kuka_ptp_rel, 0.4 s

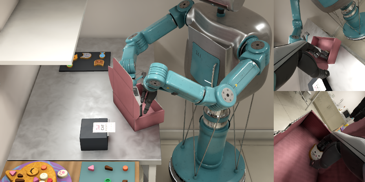R joints 71 13 -64 77 70 -63 -27, 555 33 899, 12 1 -99, 21 98 4, 53, tips 15 11 124, 21 79 125, 4 79 125. L joints 83 22 -42 68 88 -105 -85, 572 148 1047, 29 -3 -96, 51 85 13, 62, tips 15 -9 124, 21 -85 125, 4 -85 126. Torso joints 280. Base. Camera 1224 1133 2015, -42 -68 -60, -85 52 0

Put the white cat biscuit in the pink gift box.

R: PTP_REL {A1 0.06, A2 0.21, A3 0.08, A4 0.39, A5 0.02, A6 -0.19, A7 0.19}
R: GRIP(55.8)
R: SET_thumb({thumb_x -1.0, thumb_y -13.3, thumb_z 1.1})
R: SET_index({index_x 0.4, index_y 9.7, index_z 1.2})
R: SET_middle({middle_x -0.2, middle_y 5.4, middle_z 1.6})
L: PTP_REL {A1 -0.01, A2 0.03, A3 0.02, A4 0.07, A5 0.02, A6 -0.01, A7 0.04}
L: GRIP(62.5)
